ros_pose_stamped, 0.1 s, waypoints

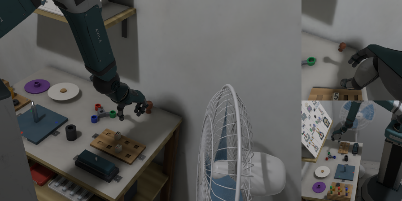R 187 -544 88, 18 0 -98, -6 -100 -1, 47, tips 15 16 124, 23 78 125, 6 77 125. Camera -525 -35 785, 62 -52 -59, -62 -79 4
pose: {position: {x: 0.1872, y: -0.5441, z: 0.0878}, orientation: {x: -0.995, y: 0.028, z: -0.092, w: 0.003}}
gripper: {position: 0.0471}
thumb: {thumb_x: 0.0149, thumb_y: 0.0157, thumb_z: 0.1240}
index: {index_x: 0.0235, index_y: 0.0780, index_z: 0.1250}
middle: {middle_x: 0.0064, middle_y: 0.0775, middle_z: 0.1248}

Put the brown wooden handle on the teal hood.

pose: {position: {x: 0.2286, y: -0.6405, z: 0.0888}, orientation: {x: -0.969, y: 0.156, z: -0.193, w: 0.017}}
gripper: {position: 0.0476}
thumb: {thumb_x: 0.0148, thumb_y: 0.0158, thumb_z: 0.1240}
index: {index_x: 0.0235, index_y: 0.0778, index_z: 0.1250}
middle: {middle_x: 0.0064, middle_y: 0.0774, middle_z: 0.1248}
